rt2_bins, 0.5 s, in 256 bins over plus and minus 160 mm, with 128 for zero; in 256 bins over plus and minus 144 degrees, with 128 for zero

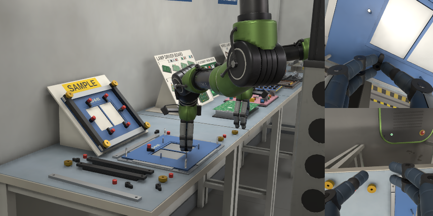R 184 -252 82, 0 0 -100, -4 100 0, 32, tips 0 -25 145, 12 24 146, -12 24 146. L 293 -8 46, 0 0 -100, 35 -94 0, 4, tips 0 11 146, 12 -10 147, -12 -10 146. Base. Camera -227 1228 468, 43 -88 -22, -89 -45 3

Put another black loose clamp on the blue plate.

0 128 128 128 128 128 128 190 128 128 128 128 128 128 128 128 128 128 129 118 128 128 128 255 128 128 128 128 128 128 128 128 128 128 128 128
